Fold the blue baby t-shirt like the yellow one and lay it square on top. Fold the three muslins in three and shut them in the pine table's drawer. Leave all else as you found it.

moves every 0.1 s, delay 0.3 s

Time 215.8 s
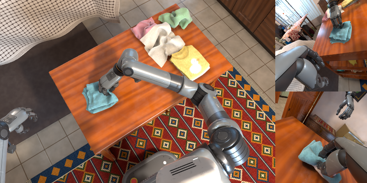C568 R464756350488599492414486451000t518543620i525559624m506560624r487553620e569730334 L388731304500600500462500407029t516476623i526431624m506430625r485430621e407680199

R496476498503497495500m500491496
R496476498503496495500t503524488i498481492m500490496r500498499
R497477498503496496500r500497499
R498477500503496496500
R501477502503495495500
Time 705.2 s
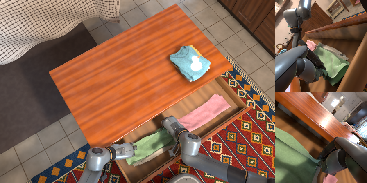C568 R534785312492599514450483585000t515548620i524556625m506554624r487550621e624722239 L488783282510596524402514483000t512451620i524449623m506441626r487451621e453677210

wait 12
R500502500 L499502500
R500502501501500500500 L499502501
R499503502 L498503503
R499504502501500501500 L497503504500499501500
R499504502 L497504503500499502500
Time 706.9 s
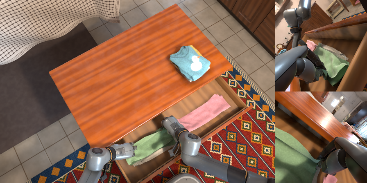C568 R534785312492599514450483585000t515548620i524556625m506554624r487550621e624722239 L488783282509597524402514483000t512450619i524449623m506441626r487451621e453677210

R500504502501499501500 L497503504500500502500
R499504502 L497503504
L498503503500500501500
R500503501 L498503501
R500502501501500500500
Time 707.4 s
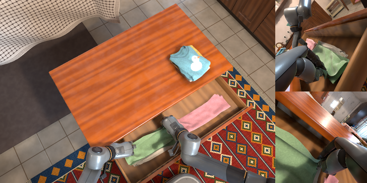C568 R533786313490598516449481584000t515548620i524556625m506554624r487550621e624722239 L487784284507597524402512482000t512450619i524449624m506441626r487451621e454678211

hold
hold
hold
hold
hold
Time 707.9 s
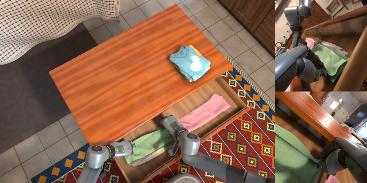C568 R533787314490598517449480584000t515548620i524556624m506554624r487550621e623722239 L486785285507597524402511483000t512450619i524448624m506441626r487451621e455678212

Rt505519490i499483493m500492496r500501500 L500501501t508482491i499514494m500512494
Rt503507497i499490496m500497498r500504500 L500501501t506494498i500506497m500508496r500496500
Rt502491502i500501499m500504500r499507500 Lt505510503i500495500m500501498r499490500
R500501500499501500500t501485503i500504500m500506500r499507500 L499501500499500501500t504516504i501492501m500498498r499490500
Rt502484504i500505500m500506501r499508500 Lt505518504i501492501m500500498
R499501500500500500500t501487502i501506500m500506500r499507500 Lt504516503i501492501m500496500r499494500
Rt500493501i500505500m500505500r499507500 L500500500t501507501m500496500
Ri500504500 Lt499503500i500496500m500496500r500495500
R501497500t500497500i500504501m500504501r500504500 L496498498500500501500t499502499i500497500m500496500r500496500
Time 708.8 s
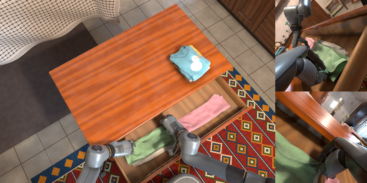C568 R533787314490598516450481584010t517533623i525560624m506560625r486559621e623722239 L486785285506597524402510482009t517466623i525440624m506440624r486440621e455678213

R502491502m500502500 L489495493500500502500
R503487502t500497500i500503500m500503500r500503500 L488491492t500503500i500497500m500497500r500497500
R503485500 L493489494500499500500m500498500
R503484499t500498500i500502500m500503500r500503500 L497487496499498498500t500503500i500497500m500497500r500497500
R503482499499500500500 L499485496499497497500t500502500
